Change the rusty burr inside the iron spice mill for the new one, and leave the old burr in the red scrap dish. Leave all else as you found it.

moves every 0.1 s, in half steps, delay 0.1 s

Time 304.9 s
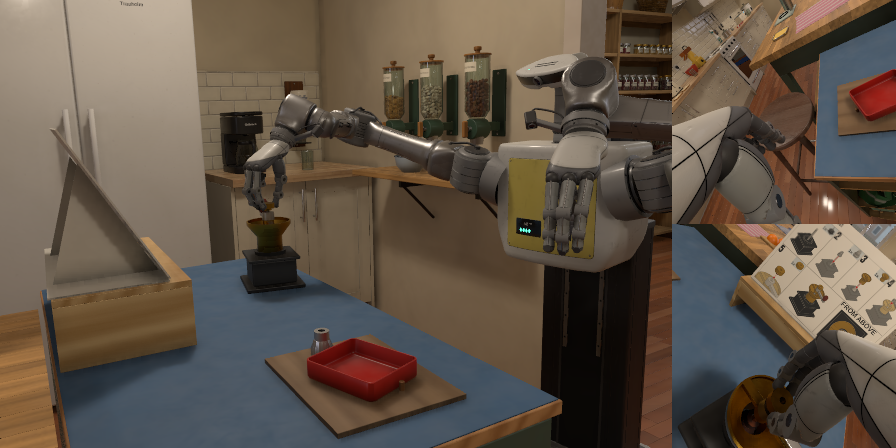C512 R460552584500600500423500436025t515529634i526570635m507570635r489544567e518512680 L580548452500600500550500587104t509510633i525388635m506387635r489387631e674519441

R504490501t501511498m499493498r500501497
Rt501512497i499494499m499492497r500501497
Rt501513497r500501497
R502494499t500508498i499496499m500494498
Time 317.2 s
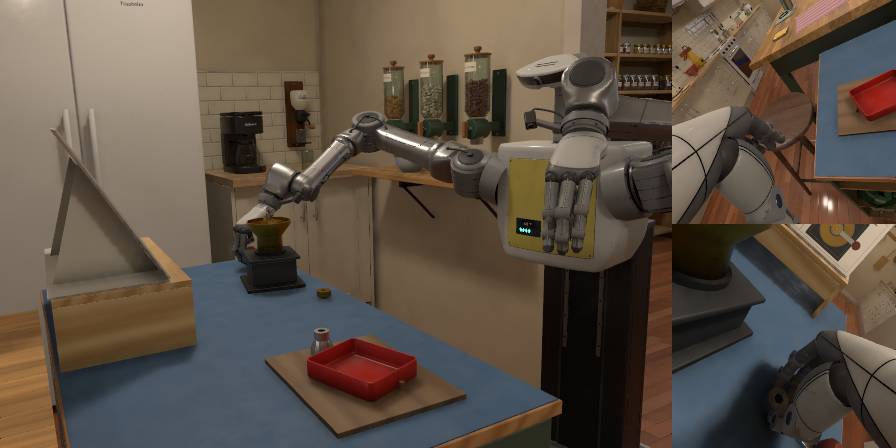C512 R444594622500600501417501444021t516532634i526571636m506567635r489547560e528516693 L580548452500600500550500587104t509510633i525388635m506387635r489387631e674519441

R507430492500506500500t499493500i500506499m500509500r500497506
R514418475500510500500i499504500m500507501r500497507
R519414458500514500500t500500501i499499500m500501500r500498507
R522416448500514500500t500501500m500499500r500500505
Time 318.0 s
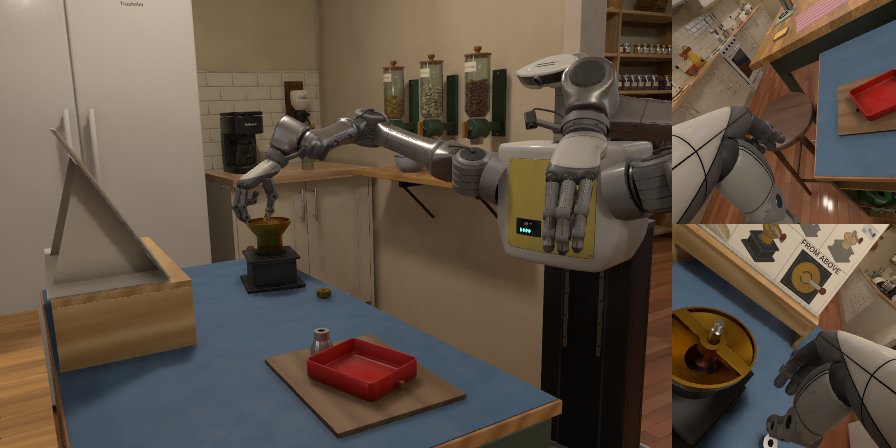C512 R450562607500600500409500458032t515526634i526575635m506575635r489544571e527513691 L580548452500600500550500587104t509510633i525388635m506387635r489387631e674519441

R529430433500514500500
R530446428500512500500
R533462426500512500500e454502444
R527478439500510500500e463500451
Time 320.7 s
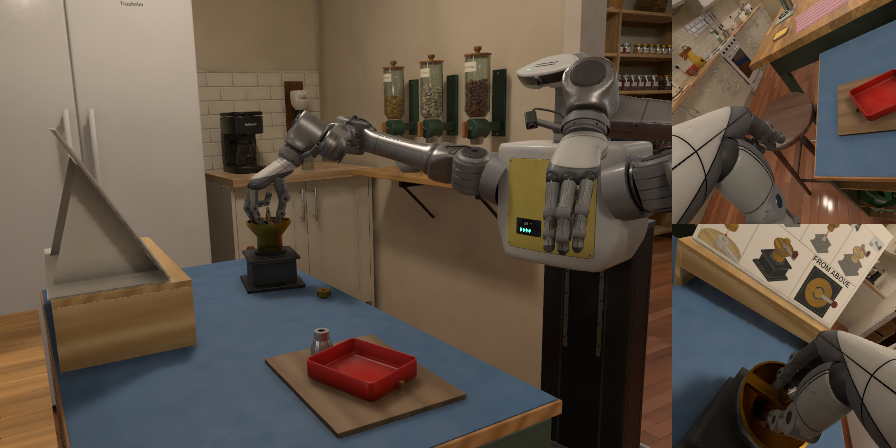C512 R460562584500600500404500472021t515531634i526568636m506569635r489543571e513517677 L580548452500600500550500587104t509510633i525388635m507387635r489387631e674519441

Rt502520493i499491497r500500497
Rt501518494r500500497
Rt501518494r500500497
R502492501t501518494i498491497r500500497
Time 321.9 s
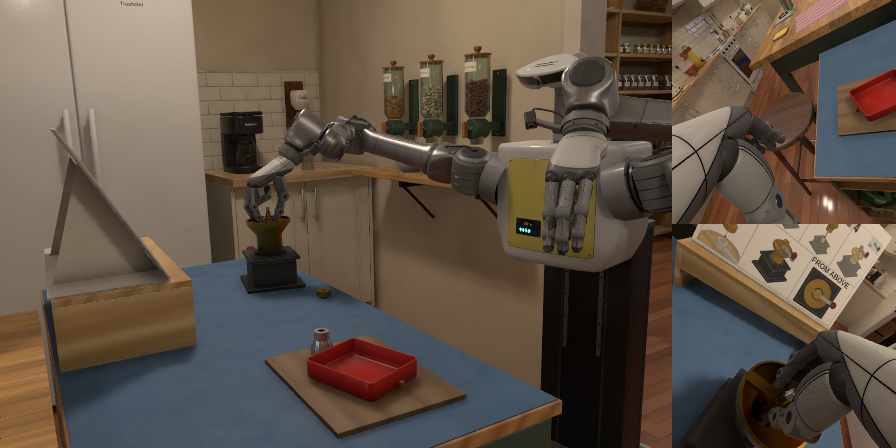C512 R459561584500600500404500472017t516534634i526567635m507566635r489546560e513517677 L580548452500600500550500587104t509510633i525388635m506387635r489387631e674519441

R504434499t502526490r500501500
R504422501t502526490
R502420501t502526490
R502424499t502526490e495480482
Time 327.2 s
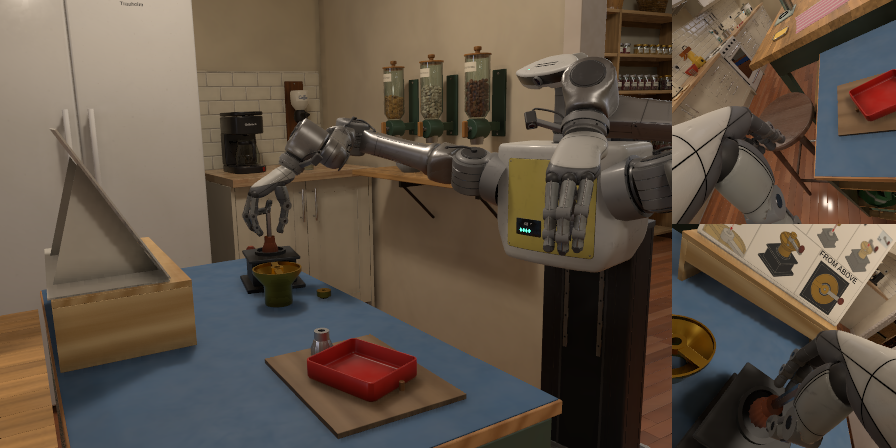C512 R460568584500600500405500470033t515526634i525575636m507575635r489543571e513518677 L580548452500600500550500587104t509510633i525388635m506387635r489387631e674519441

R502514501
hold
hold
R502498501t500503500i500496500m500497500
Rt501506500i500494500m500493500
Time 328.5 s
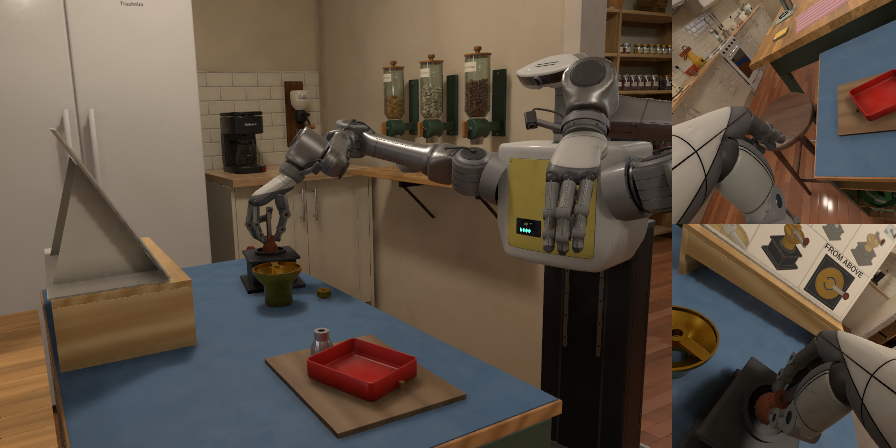C512 R460572584500600500405500470017t516534633i525566635m507567635r489543568e513520677 L580548452500600500550500587104t509510633i525388635m506387635r489387631e674519441

Rt501515496m500490497r500500497
Rt501515496r500500497
R504496501500498500500t501516495r500501497
R504490501500492500500t501516495r500501497
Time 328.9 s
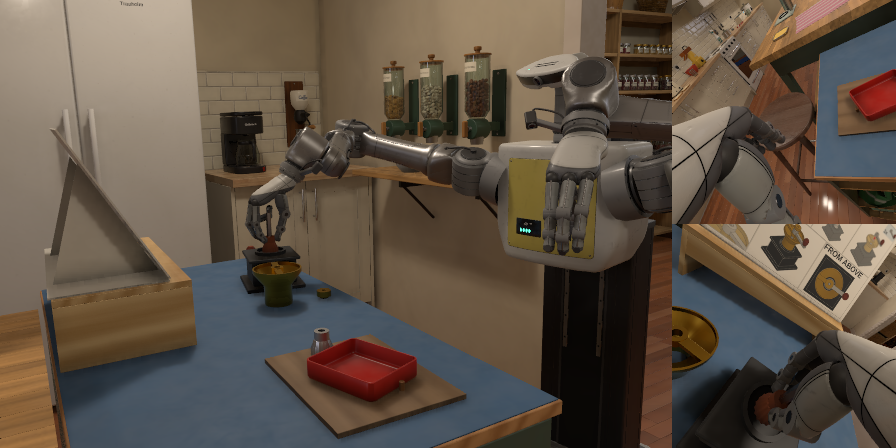C512 R460572584500600500405500470017t516534634i525566635m506567636r489543565e513520677 L580548452500600500550500587104t509510633i525388635m506387635r489387631e674519441

R502486499500490500500t501515495r500501497
Rt501518494i499492497m500489495r500501498
Rt501520493i499491497m500488494r500501498
Rt501522492i498490497m499487494r500502499
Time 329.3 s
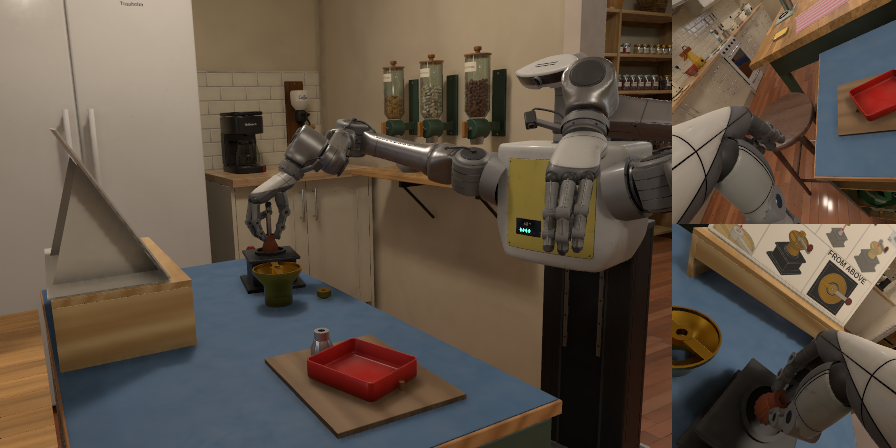C512 R460570584500600500406500466016t516534634i526566635m507567636r489545561e514519678 L580548452500600500550500587104t509510633i525388635m506387635r489387631e674519441

Rt501522492m499487494
R504484499t501522492
R504464501t501522492
R502446501t501522492
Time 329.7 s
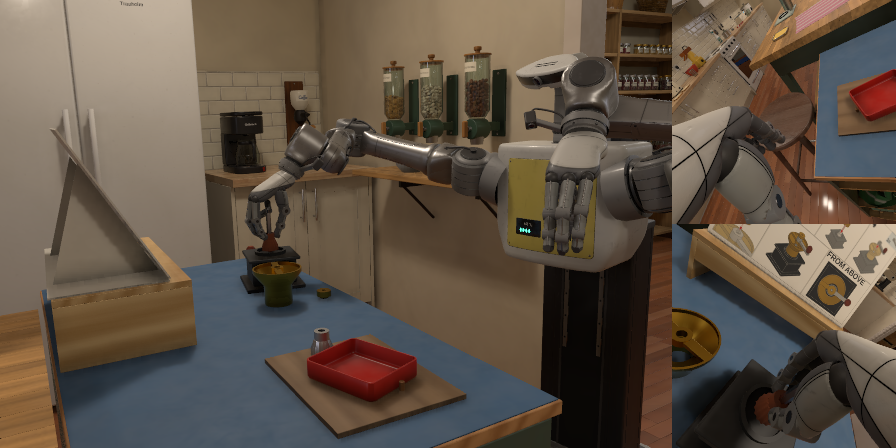C512 R460569584500600500406500466016t516534634i525566635m506567636r489547561e514519678 L580548452500600500550500587104t509510633i525388635m506387635r489387631e674519441

R502436499t501522492
R504430499t501522492
R502428499t501522492
R502428501t501522492
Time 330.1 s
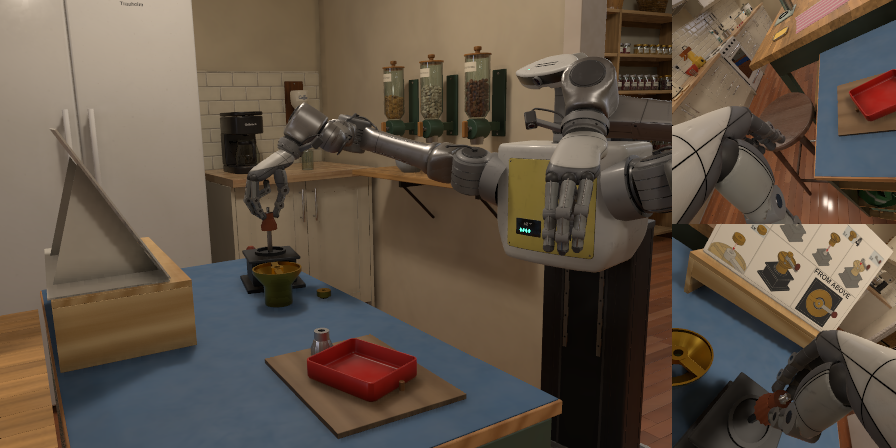C512 R460556584500600500406500466016t516534634i525566635m506567636r489547561e514516678 L580548452500600500550500587104t509510633i525388635m506387635r489387631e674519441

R504428501t501522492
R506426494500498500500t501521493i499489496e493482481
R510426482500494500500t501521493
R517446459500490500500t500521492i498489496
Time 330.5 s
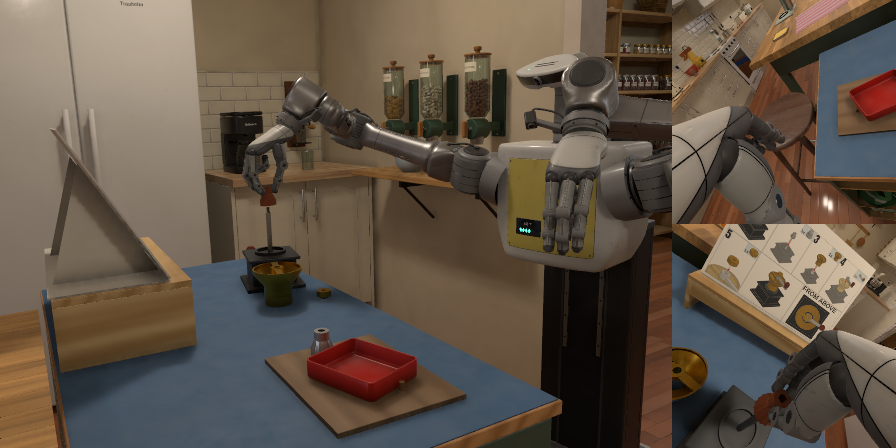C512 R460541583500600500406500465015t516535634i526566635m506566635r489547561e514513675 L580547452500600500550500587104t509510633i525388635m506387635r489387631e674519441

R528488427500488500500t500521492
R535516406502488501500t500522492
R537528400502490501500t500522492
R537530400500490500500t500521492e464510424
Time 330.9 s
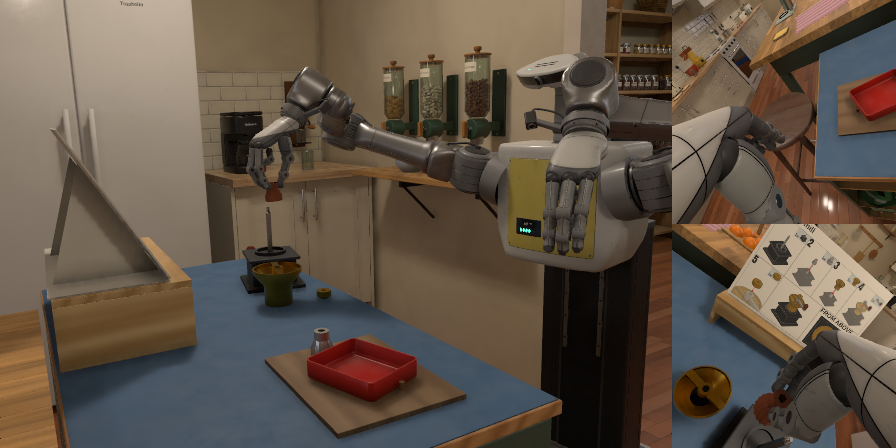C512 R466539567500600501410500457015t516535633i525566635m506565635r489547561e507513665 L580548452500600500550500587104t509510633i525388635m506387635r489387631e674519441

R537530400498488499500t500521492
R538528403498488499500t500521493
R538530403500490500500t500521493
R536530402499490502500t500521493
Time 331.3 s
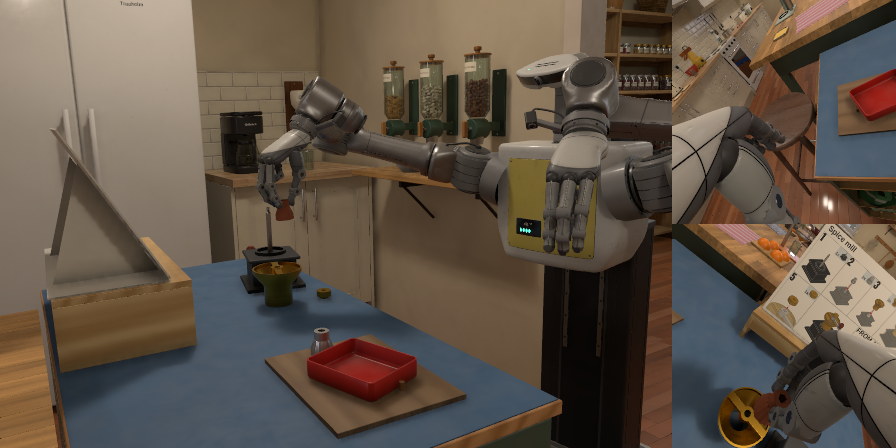C512 R473546545500600501414501450015t516535633i525566635m506565635r489547561e500515648 L580548452500600500550500587104t509510633i525388635m506387635r489387631e674519441

R536528402498488501500t500521492
R537528405498488499500t500522492e487516410
R537530405498490499500t500521492e492514408
R536528402498490499500t500521493e496518409
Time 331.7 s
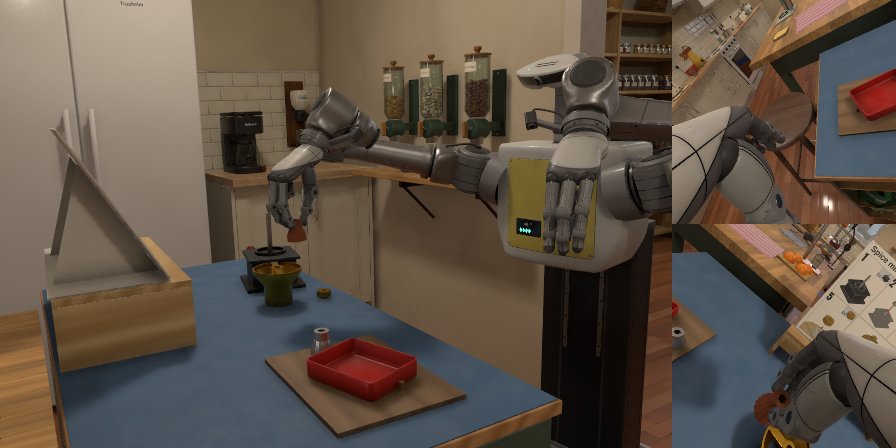C512 R481553524500600501418501443015t516535633i525566635m506565635r489547561e496519629 L580548452500600500550500587104t509510633i525388635m506387635r489387631e674519441

R535528404498488501500t500521493e501522408
R535528404498488501500t500521493e505524407
R535530404499490502500t499521492e511518407
R535528404499490502500t499521492
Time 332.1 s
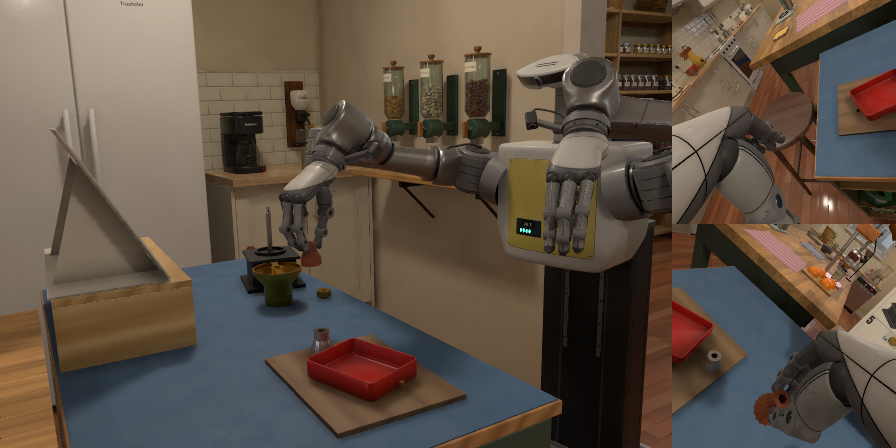C512 R488560503500600501423501436015t516534634i525566635m506565635r489547561e496523610 L580548452500600500550500587104t509510633i525388635m506387635r489387631e674519441

R535528404498488501500t499521492
R533528404498488499500t499521493
R533528405498490499500t499521493
R535528406498490501500t499521493
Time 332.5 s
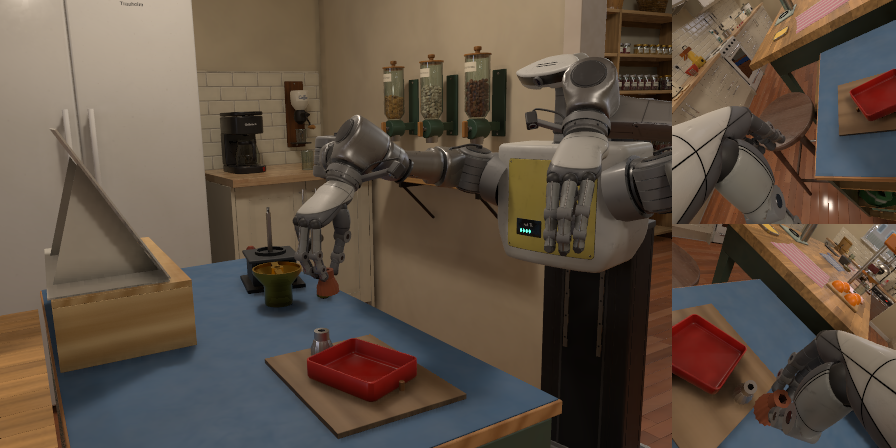C512 R495567481500600502428501430015t516535633i525566635m506565635r489547561e501527590 L581548452500600500550500587104t509510633i525388635m506387635r489387631e674519441

R535528404498488501500t499521493e544520411
R533528405498488501500t499521492e550518413
R532526409498490501500t499522492e555520414
R527522425498492501500t499521492e553516430
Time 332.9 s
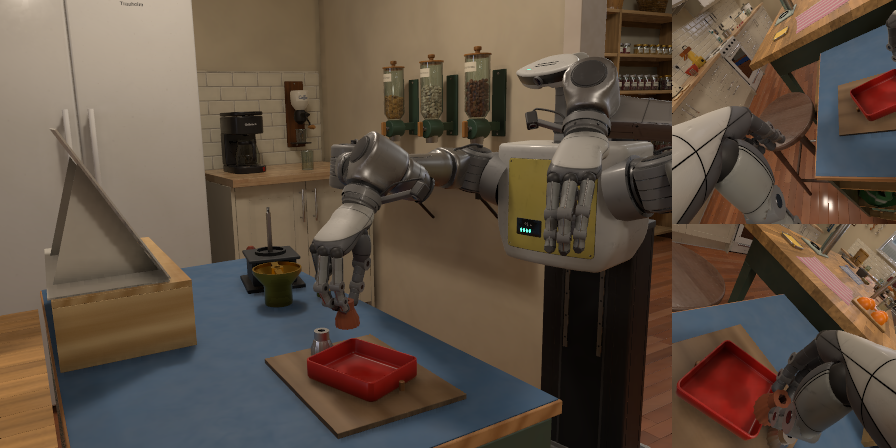C512 R503574460500600502435501424015t516535634i525566635m506565635r489547561e510531571 L581548452500600500550500587104t509510633i525388635m506387635r489387631e674519441

R520516441496494501500t499521493
R510506466496496501500t499521493m500490495
R503500490t498521493
Rt498521492
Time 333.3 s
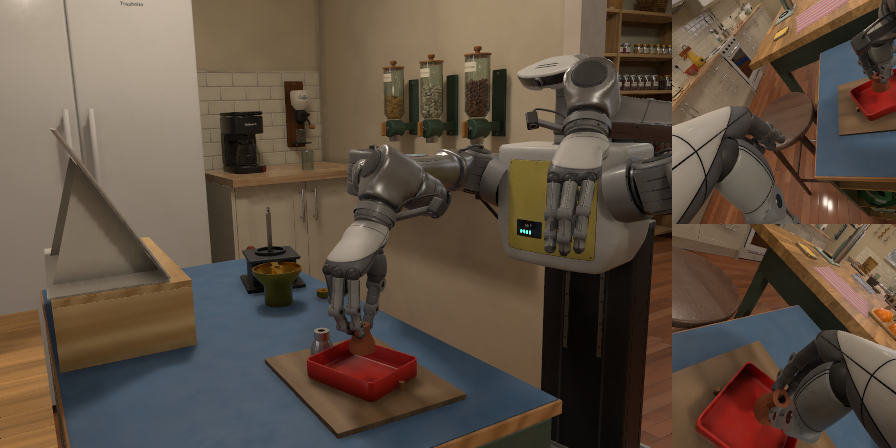C512 R507577449500600501438501422014t516535634i525566635m507564635r489547561e519533559 L581548452500600500550500587104t509510633i525388635m506387635r489387631e674520441

Rt498521492
R499496502t498521492
Rt498521493
Rt498521493
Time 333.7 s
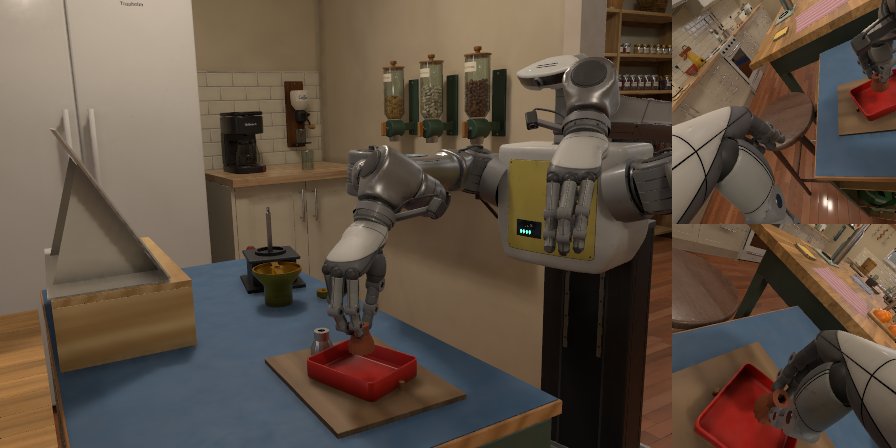C512 R507577449500600500438500422014t516535633i525566635m507564635r489547561e519533559 L581548452500600500550500587104t509510633i525388635m506387635r489387631e674520441

Rt498521493
Rt498521492
R498496508t498521492
Rt498521492
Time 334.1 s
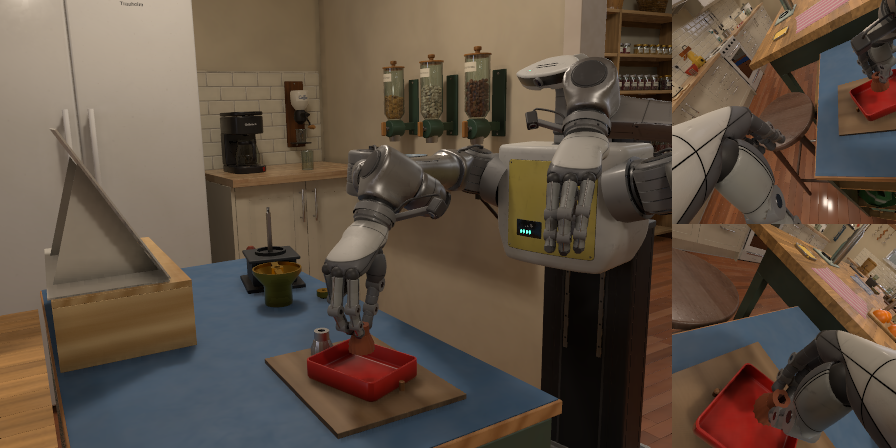C512 R507577449500600500438500422014t516535633i525566635m507564635r489547561e519533559 L581548452500600500550500587104t509510633i525388635m506387635r489387631e674520441

Rt498521493
Rt498521493
Rt498521493
Rt498521492
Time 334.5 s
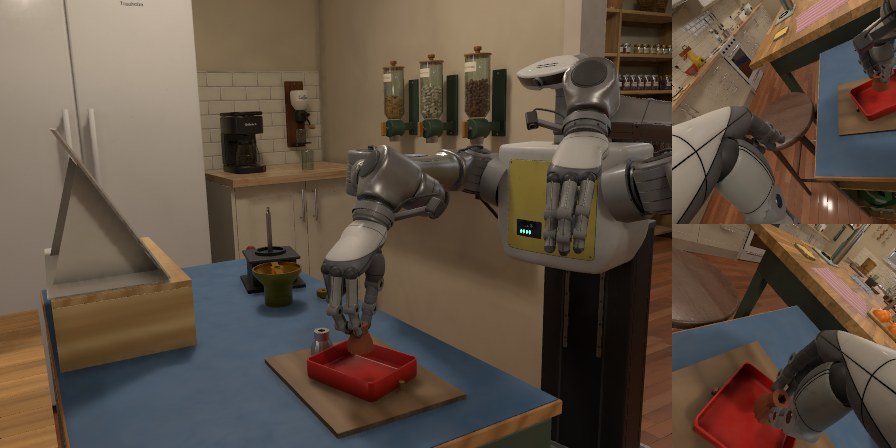C512 R506577449500600500438500422014t516535634i525566635m507564635r489547561e519533560 L581548452500600500550500587104t509510633i525388635m506387635r489387631e674520441

R501508504t498521492m500491496
R501524504t498521492
R501534504t497521493
R499532502t497521493
R501528502t497521493
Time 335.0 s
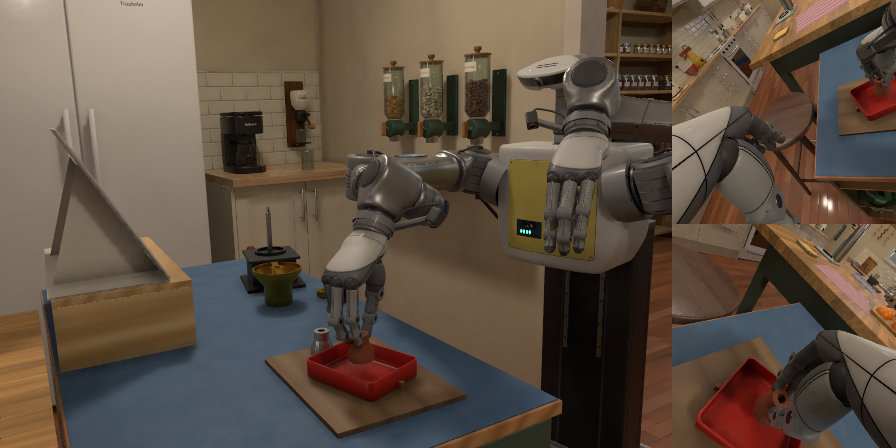C512 R506582449500600500438500422014t516535633i525566635m507564635r489547561e518536560 L581548452500600500550500587104t509510633i525388635m506387635r489387631e674520441

R501520502500500500500t497521492
R501510502t497521492
Rt497521492
Rt497521492
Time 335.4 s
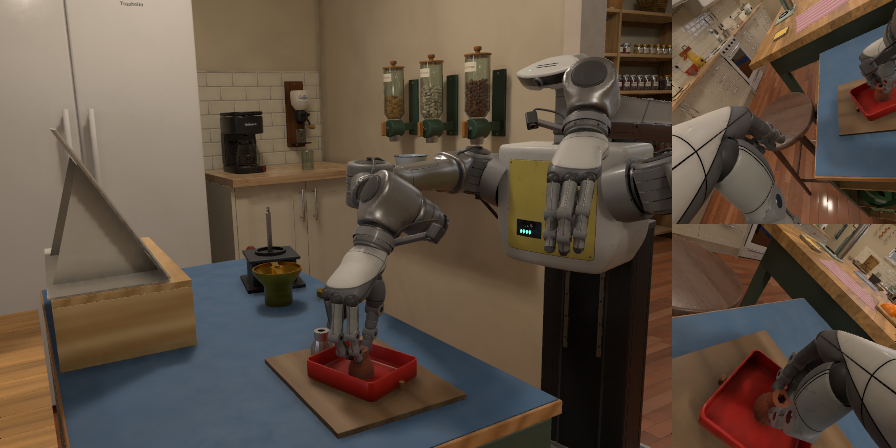C512 R506587449500600500438500422014t516535634i525566635m507564635r489547561e519539560 L581548452500600500550500587104t509510633i525388635m506387635r489387631e674520441

Rt497521493
Rt497521493
R501498504t497521493
Rt498513496i499493498m499494498
Rt500502500i500499500m500499500
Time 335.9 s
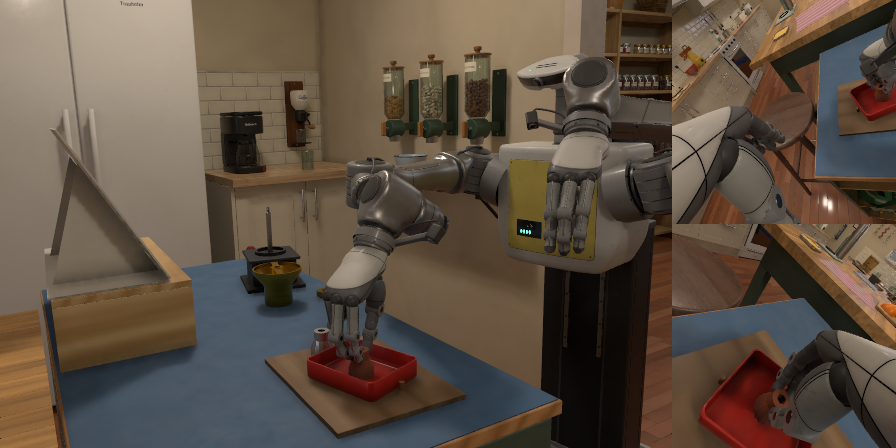C512 R506587449500600500438500422015t516535634i525566635m507564635r489547561e518540560 L581548452500600500550500587104t509510633i525388635m506387635r489387631e674520441

R501498502500498500500t500500499i500501500m500501500
R501500502500500500500t500500499
R499494502t500500499i500501500m500502500
R501482504i500501500
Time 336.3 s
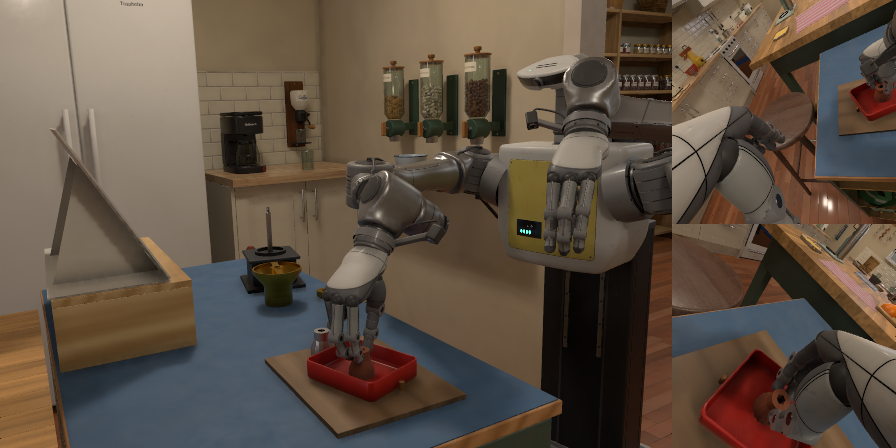C512 R506587449500600500438500422018t516532633i526567635m507565634r489547561e518540560 L581548452500600500550500587104t509510633i525388635m506387635r489387631e674520441

R501468504500504500500t499497500i500504500m500505500
R498452508500512500500t499492500i500509499m500509500r500498504
R493448517500520500500t499493501i500508500r500497507e506466495
R484460531500526500500i500505500m500506501r500497507
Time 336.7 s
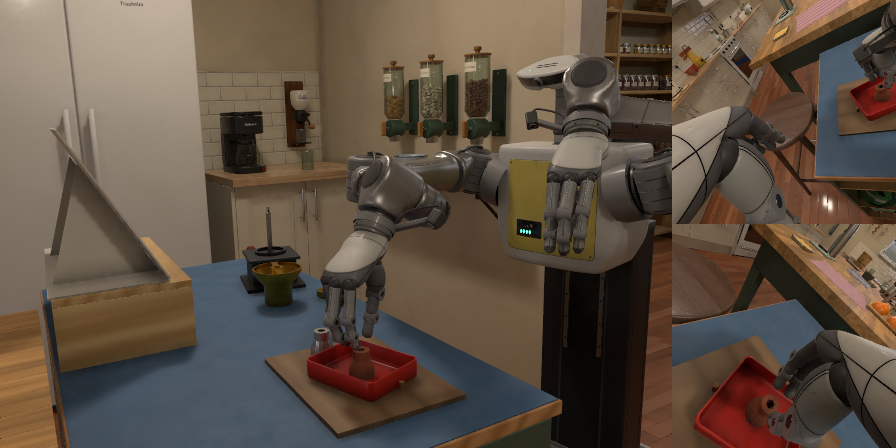C512 R506580450500600500433500426029t515528633i526574635m507572635r489545563e519536559 L581548452500600500550500587104t509510633i525388635m507387635r489387631e674520441

R473478546500532500500t500500501i500500501m500501500r500499506
R464498558500534500500t500501500i500499500r500500504
R459508565500532500500
R461510567502530501500
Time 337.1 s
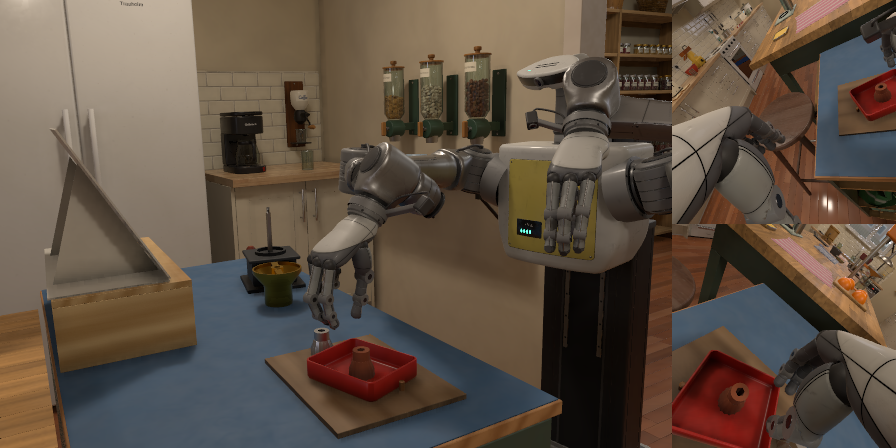C512 R500577460500600500418500443033t515526634i526575636m507575635r489543570e515533564 L581548452500600500550500587104t509510633i525388635m506387635r489387631e674519441

R464508562502528501500
R471508548501524498500e485500523
R479506533501516498500e492496514
R490502518502508501500e499500504
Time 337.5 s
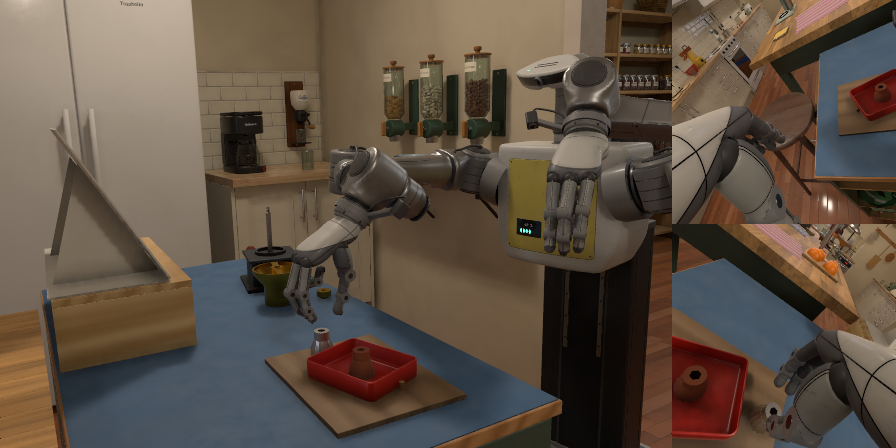C512 R493579471500600500409500460033t515526634i526575635m507575635r489544571e510534572 L581548452500600500550500587104t509510633i525388635m506387635r489387631e674519441

Re501506496
hold
hold
hold
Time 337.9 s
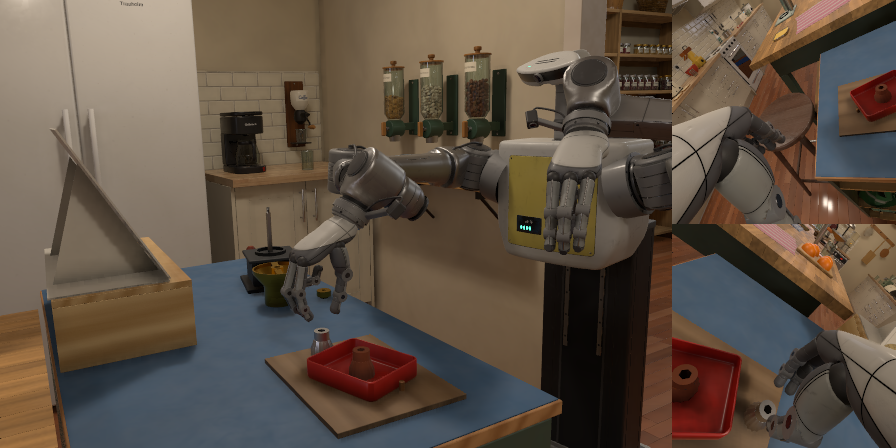C512 R492579472500600500408500462033t515526634i526575635m507575635r489544571e509533572 L581548452500600500550500587104t509510633i525388635m506387635r489387631e674518441

hold
R501496502
hold
R502498501
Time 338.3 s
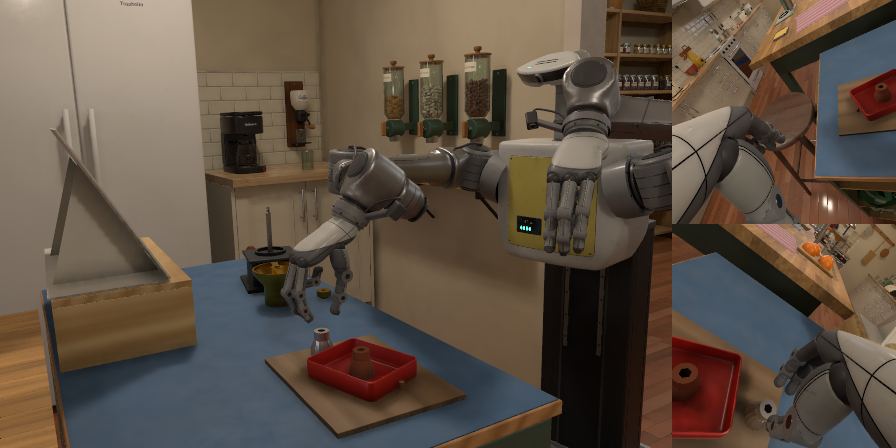C512 R492579472500600500408500461033t515526634i526575635m507575635r489544571e509534572 L581548452500600500550500587104t509510633i525388635m506387635r489387631e674518441

hold
hold
hold
R501518504
R501536504
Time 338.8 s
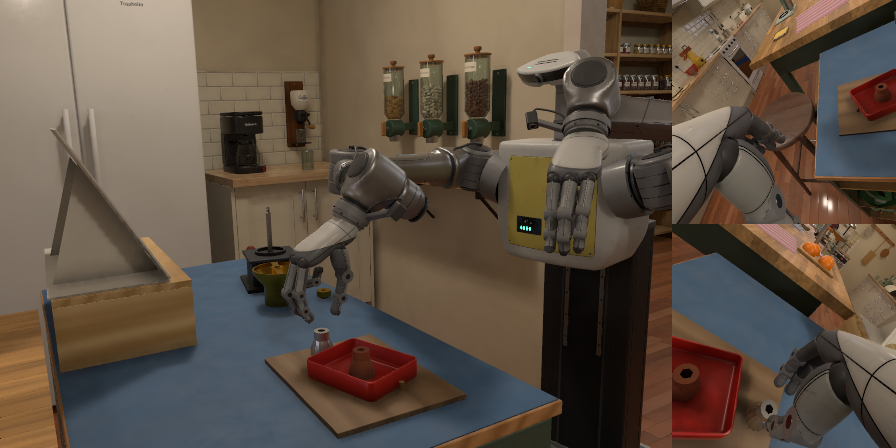C512 R492579472500600501408500461033t515526634i526575635m507575635r489544571e509534572 L581548452500600500550500587104t509510633i525388635m506387635r489387631e674518441

R501542504
R501534504
R501520502
hold
